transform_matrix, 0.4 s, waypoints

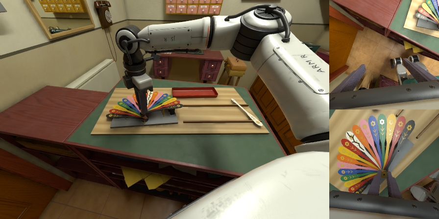R 507 -92 95, 0 0 -100, -98 -18 0, 19. L 382 308 291, 0 0 -100, 0 -100 0, 128. Base. Head -24 44. Camera 145 -33 432, 66 -29 -69, -41 -91 0
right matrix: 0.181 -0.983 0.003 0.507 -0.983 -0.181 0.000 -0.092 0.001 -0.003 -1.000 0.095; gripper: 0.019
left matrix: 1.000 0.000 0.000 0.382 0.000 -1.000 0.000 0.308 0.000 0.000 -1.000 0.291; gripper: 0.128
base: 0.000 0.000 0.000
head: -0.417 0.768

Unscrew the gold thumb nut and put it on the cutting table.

right matrix: 0.875 -0.485 0.001 0.506 -0.485 -0.875 -0.001 -0.091 0.001 0.000 -1.000 0.095; gripper: 0.011
head: -0.415 0.767
